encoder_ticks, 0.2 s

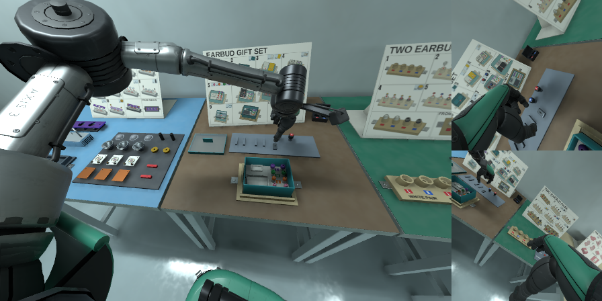R joints 92 135 -56 132 120 -68 -10, 302 -422 235, 0 0 -100, 98 21 0, 96, tips 15 -12 123, 21 106 124, 4 106 125, -13 107 122, -28 104 102. L joints 123 24 -114 100 67 -65 69, 576 27 92, 3 18 -98, -98 21 1, 23, tips 15 -20 124, 15 -73 126, 6 -44 74, -10 -40 66, -22 -39 59. Torso joints 178. Base. Camera 172 32 421, 62 30 -72, 36 -93 -8
3096,3582,1408,3553,3413,1277,1932,96,15,-12,123,21,106,124,4,106,125,-13,107,122,-28,104,102,3448,2319,751,3184,2813,1312,2830,23,15,-20,124,15,-73,126,6,-44,74,-10,-40,66,-22,-39,59,178,0,0,2048

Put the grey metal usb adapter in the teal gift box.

3096,3582,1407,3553,3413,1277,1932,96,15,-12,123,21,106,124,4,106,125,-13,107,122,-28,104,102,3437,2288,758,3139,2824,1256,2905,23,15,-21,124,15,-73,126,6,-44,74,-10,-40,66,-21,-39,60,178,0,0,2048
